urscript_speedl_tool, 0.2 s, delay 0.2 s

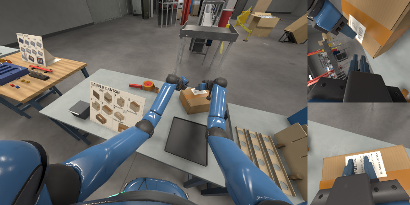R 368 532 658, -14 71 69, 98 0 19, 28. L 243 483 627, 60 58 55, -63 77 -12, 8. Base. Head 8 47. Camera 671, 0 73 68, 100 0 0

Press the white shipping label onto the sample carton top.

speedl(in_tool([0.026, 0.009, -0.027, 0.00, 0.00, 0.00]), a=5) # right
rq_move(178) # right
speedl(in_tool([0.000, 0.000, 0.000, 0.00, 0.00, 0.00]), a=5) # left
rq_move(230) # left
set_base([0.000, 0.000, 0.00])
set_head([0.00, 0.00])
